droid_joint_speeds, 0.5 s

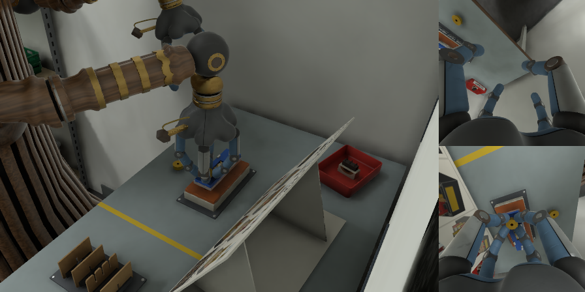R joints -45 -26 37 119 15 -97 -59, 389 -295 887, 0 0 -100, 31 95 0, 21, tips 0 -21 178, 21 -1 178, 0 20 178, -20 0 178. L joints -14 -18 -14 128 -3 -93 -19, 415 35 974, 26 -16 -95, -67 68 -30, 65, tips 0 42 179, 87 0 179, 0 -42 179, -87 0 179. Torso joints 596. Base. Camera 246 -990 1485, 19 78 -60, 97 -22 2

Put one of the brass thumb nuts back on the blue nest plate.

[0.56, 0.14, -0.34, 0.00, -0.19, -0.06, 1.76, 0.96, 0.000, 0.000, 0.000, 0.001, 0.003, 0.000, 0.002, 0.001, 0.000, 0.000, 0.000, 0.000, 0.00, 0.00, 0.00, 0.00, 0.00, 0.00, 0.00, 0.67, 0.000, 0.000, 0.000, 0.000, 0.000, 0.000, 0.000, 0.000, 0.000, 0.000, 0.000, 0.000, 0.001, 0.000, 0.000, 0.000]
